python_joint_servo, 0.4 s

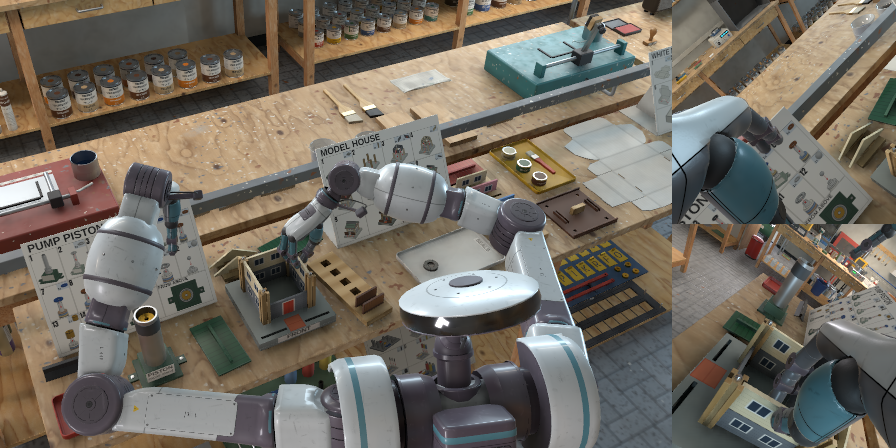R joints 124 14 -83 84 118 -64 -43, 683 233 141, -2 10 -99, -32 94 10, 3, tips 21 46 153, 34 69 154, 9 69 154. L joints 101 79 -33 104 80 -91 20, 661 541 304, 0 0 -100, -100 0 0, 119, tips 22 14 152, 30 -130 154, 6 -130 154. Torso joints 338. Camera -663 388 1449, 74 -14 -66, -16 -99 3
right.servo_j([2.168, 0.241, -1.446, 1.464, 2.052, -1.112, -0.759])
right.gripper.move(0.003)
right.move_thumb(0.021, 0.046, 0.153)
right.move_index(0.034, 0.069, 0.154)
right.move_middle(0.009, 0.069, 0.154)
left.servo_j([1.768, 1.375, -0.573, 1.811, 1.402, -1.586, 0.343])
left.gripper.move(0.119)
left.move_thumb(0.022, 0.014, 0.152)
left.move_index(0.030, -0.130, 0.154)
left.move_middle(0.006, -0.130, 0.154)
torso.move(0.338)

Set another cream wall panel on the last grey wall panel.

right.servo_j([2.166, 0.241, -1.447, 1.465, 2.051, -1.112, -0.759])
right.gripper.move(0.008)
right.move_thumb(0.021, 0.042, 0.153)
right.move_index(0.034, 0.073, 0.155)
right.move_middle(0.009, 0.073, 0.154)
